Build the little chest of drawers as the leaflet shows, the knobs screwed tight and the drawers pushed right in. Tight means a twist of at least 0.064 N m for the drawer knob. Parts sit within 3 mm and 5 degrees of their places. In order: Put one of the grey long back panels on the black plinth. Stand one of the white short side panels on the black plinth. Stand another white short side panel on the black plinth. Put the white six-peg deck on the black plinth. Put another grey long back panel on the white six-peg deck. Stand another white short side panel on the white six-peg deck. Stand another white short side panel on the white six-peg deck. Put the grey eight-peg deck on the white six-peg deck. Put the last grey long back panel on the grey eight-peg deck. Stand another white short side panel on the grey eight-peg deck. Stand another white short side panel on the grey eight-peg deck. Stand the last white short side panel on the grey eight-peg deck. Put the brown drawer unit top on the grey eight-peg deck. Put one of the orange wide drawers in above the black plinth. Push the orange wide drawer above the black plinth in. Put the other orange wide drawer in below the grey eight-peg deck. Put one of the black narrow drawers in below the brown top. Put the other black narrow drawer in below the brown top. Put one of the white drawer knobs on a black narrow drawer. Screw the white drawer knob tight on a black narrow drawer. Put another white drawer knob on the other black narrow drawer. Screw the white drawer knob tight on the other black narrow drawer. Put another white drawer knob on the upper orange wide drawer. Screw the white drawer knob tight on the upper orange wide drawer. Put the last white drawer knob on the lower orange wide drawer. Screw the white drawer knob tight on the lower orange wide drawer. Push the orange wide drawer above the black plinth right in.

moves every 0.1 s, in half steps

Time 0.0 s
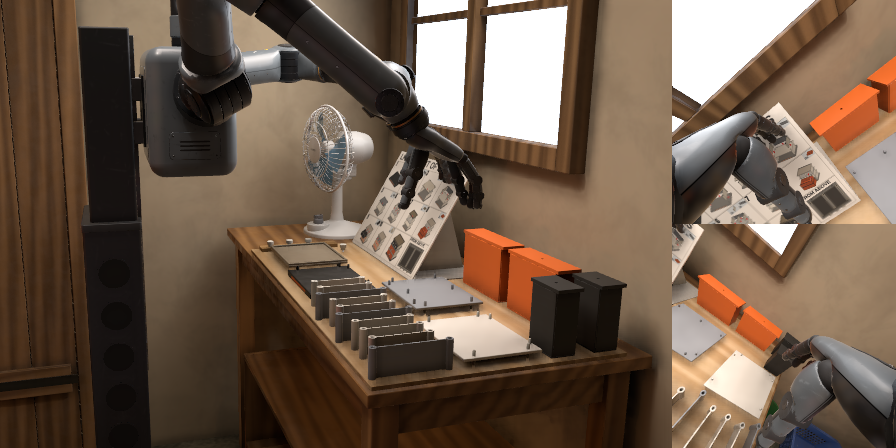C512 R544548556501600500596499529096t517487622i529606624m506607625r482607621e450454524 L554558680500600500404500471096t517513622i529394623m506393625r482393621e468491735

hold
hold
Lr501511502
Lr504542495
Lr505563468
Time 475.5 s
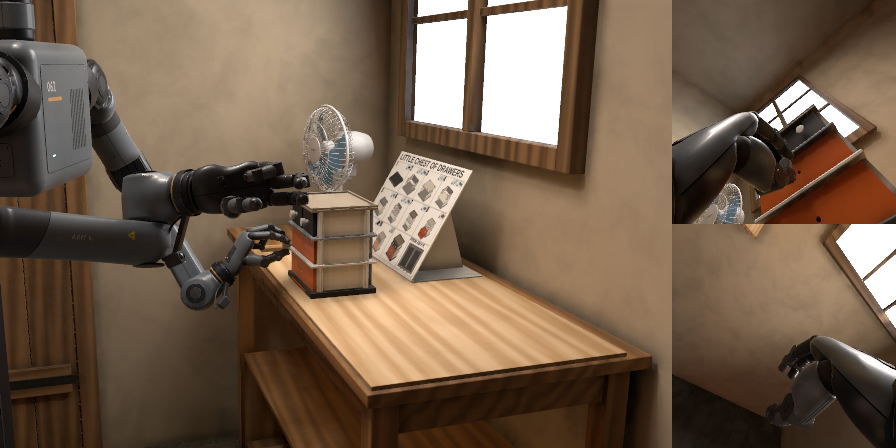C512 R481534477552488416583485554050t517514624i527580625m506580625r487540567e374529442 L470593654594500534500600502010t516469623i524442625m506441624r486458556e378554674

L507500504
hold
hold
L507502504
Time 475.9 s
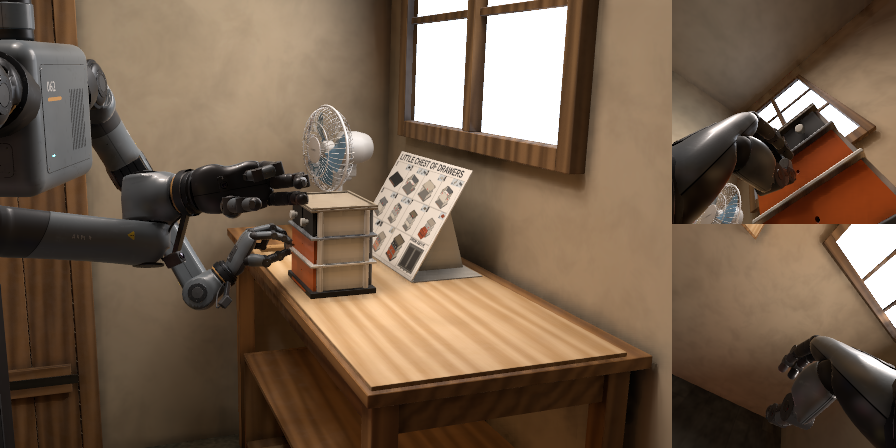C512 R481534477552488416583485554050t517514624i527580625m506580625r487540567e374529442 L470594654594500534499600502010t516469623i524442625m506441624r486458556e379554674

L517502506
L519500506
L516500503
L510500502
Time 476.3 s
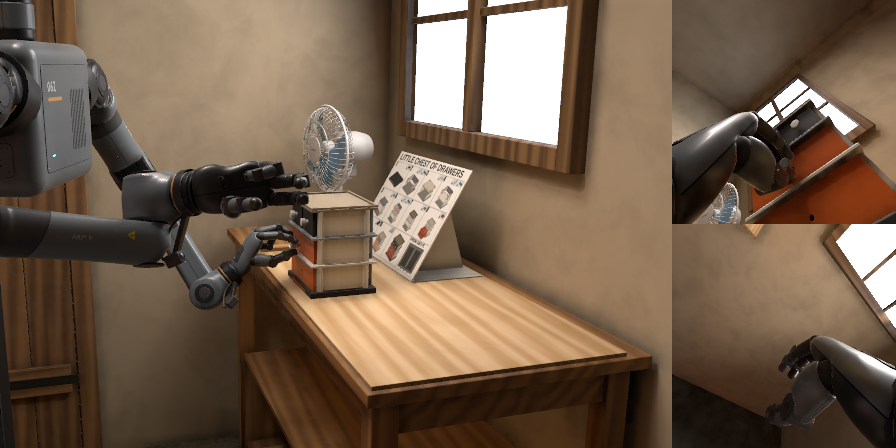C512 R481534477552488416583485554050t517514624i527580625m506580625r487540567e374529442 L473594655594500534499600502010t516469623i524442625m506441624r486458556e381554673

L503500503
L503500503
L503500503
L504500501
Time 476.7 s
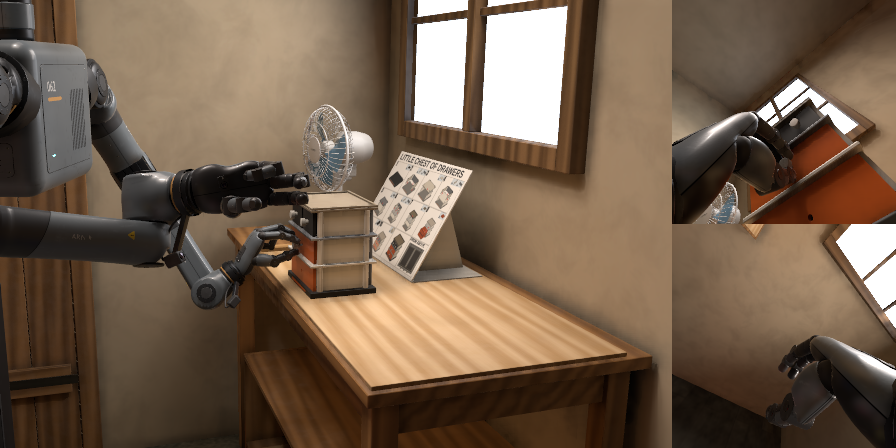C512 R481534477552488416583485554050t517514624i527580625m506580625r487540567e374529442 L474594656594500534499600502010t516469623i524442625m506441624r486458556e381554672

L504500501504500501500
L502500500523500507500
L502500502546500516500
L502500502574502526500
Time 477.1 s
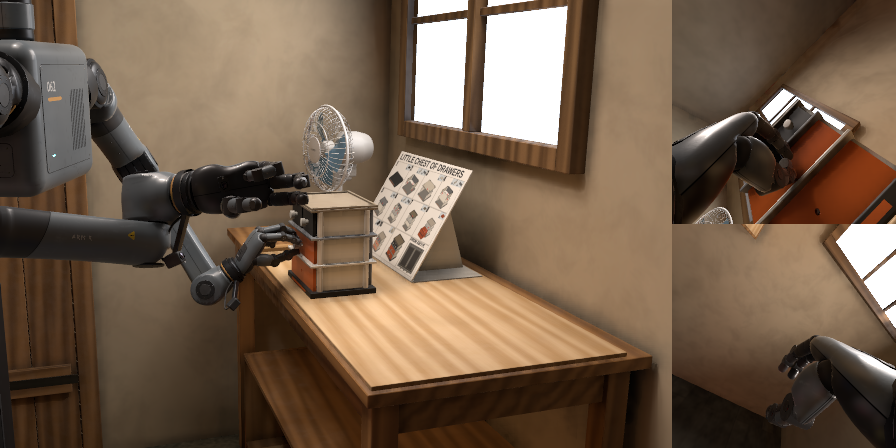C512 R481534477552488416583485554050t517514624i527580625m506580625r487540567e374529442 L475594656594500534491596525010t516469624i524442625m506441624r486458556e382551675

L500500500595502533500e508422559
L498500502606502538500
L498500502608500538500
L498500502609502536500
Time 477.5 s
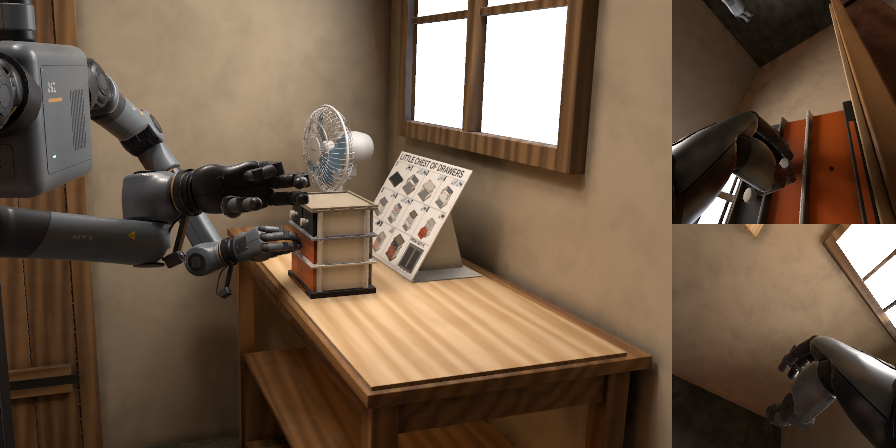C512 R481534477552488416583485554050t517514624i527580625m506580625r487540567e374529442 L475594656594500534470545584010t516469624i524443625m506442624r486458556e382533687

L500500502608502538500t502488496i499507497m500504499
L500498502608502538500
L498498502604502537500
L498498500591502532500
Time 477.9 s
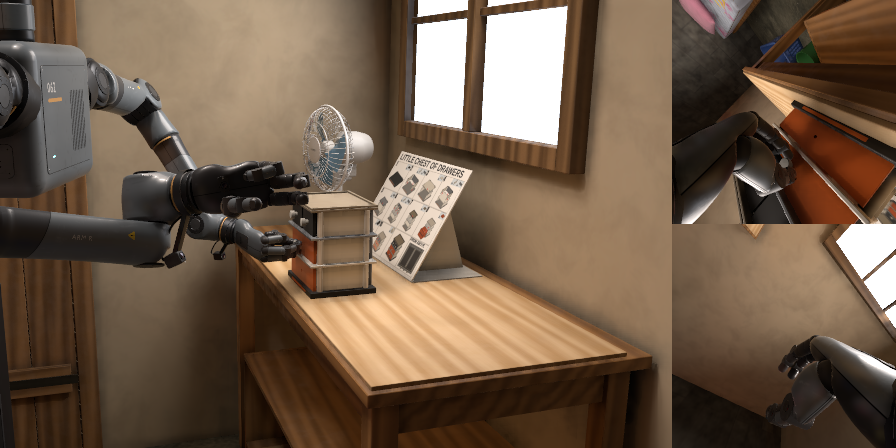C512 R481534477552488416583485554050t517514624i527580625m506580625r487540567e374529442 L475594657594499533468472591010t517469623i524442624m506442624r486458556e380515693

L498498500578502527500
L498498500570502526500e502478502
L500496500565500522500
L502496500565500520500
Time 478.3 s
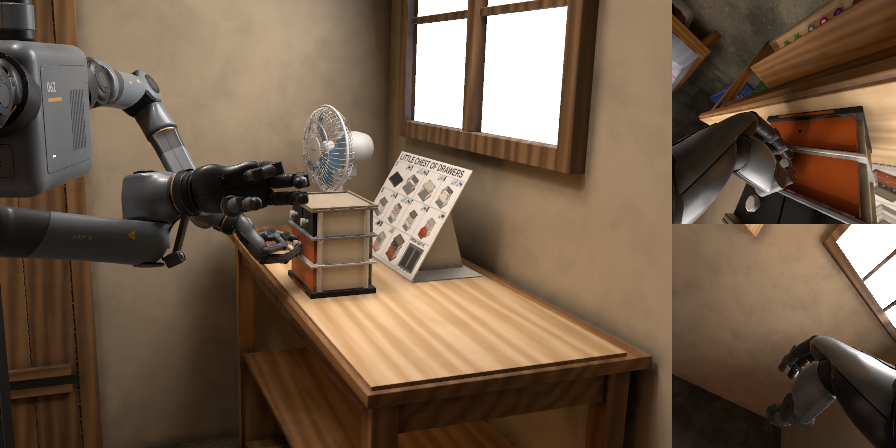C512 R481534477552488416583485554050t517514624i527580625m506580625r487540567e374529442 L475594657595500532479424562010t517469623i524442624m506442624r486458556e380510693

L500498502569500521500
L500498502571500524500
L498500502582498528500t500488496
L498500500594498531500e562538481
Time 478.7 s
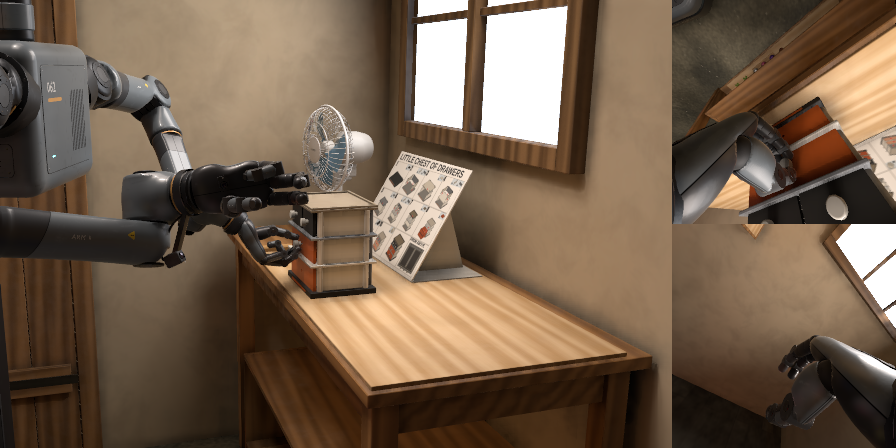C512 R481534477552488416583485554050t517514624i527580625m506580625r487540567e374529442 L475594657595500532499400504010t517469623i524442624m506442624r486458556e386513692

L500498500601500534500
L502496500607500536500
L500498498609498534500
L500496498609498534500
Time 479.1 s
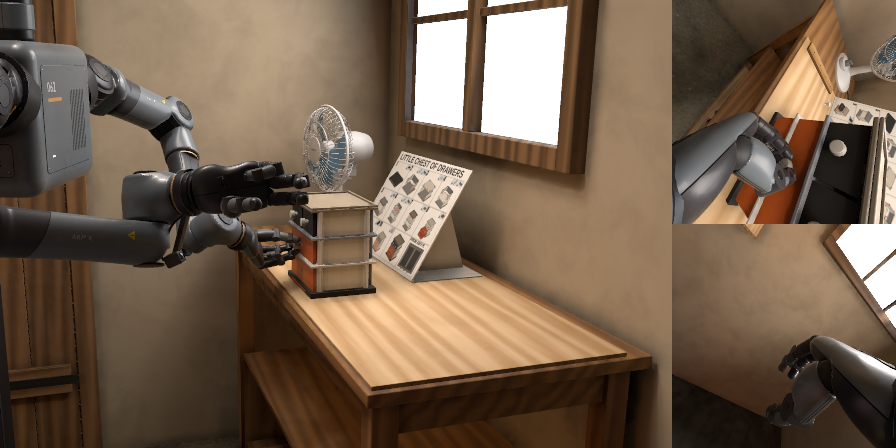C512 R481534477552488416583485554050t517514624i527580625m506580625r487540567e374529442 L475593657595501532523429433010t517469623i524443624m506442624r486458556e401525684

L500496498596498529500
L500498498573498522500
L498498498546498512500
L497498497520500504500
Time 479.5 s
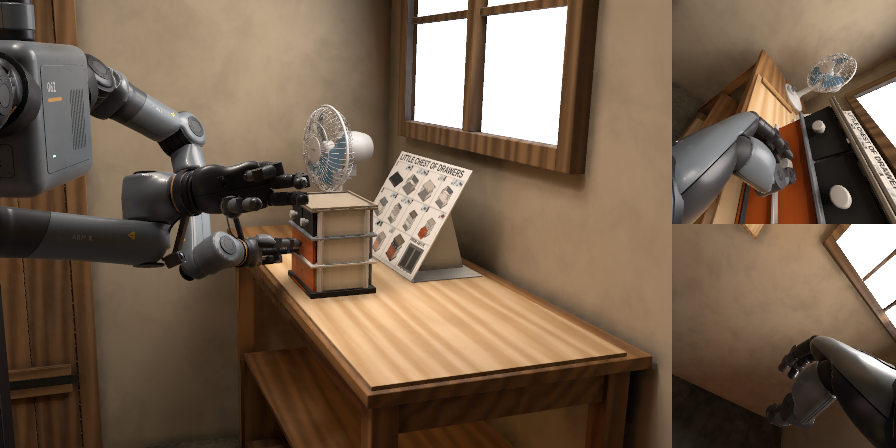C512 R481534477552488416583485554050t517514624i527580625m506580625r487540567e374529442 L475593657594502533532469410010t517469623i524443624m506442624r486458556e409533676

L495498497
L493498496
hold
hold
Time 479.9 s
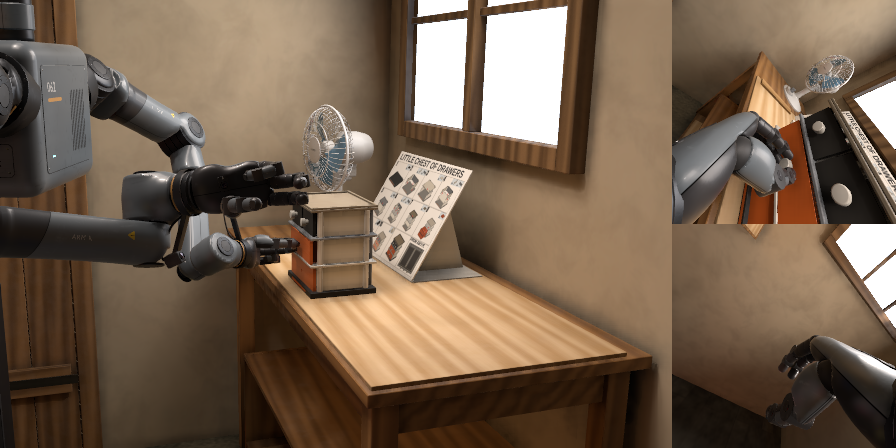C512 R481534477552488416583485554050t517514624i527580625m506580625r487540567e374529442 L474593656594501533532471410010t516469623i524443624m506442624r486458556e409534676

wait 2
Lt501492498i500505498m500503498
Lt500498500i500502500m500501500
Lt500501500i500499500m500499500
L498500500498502498500t500501500i500499500m500499500
L492500498479502491500t500502500i500498500m500498500
L486500497454504484500t500502500i500498500m500497500
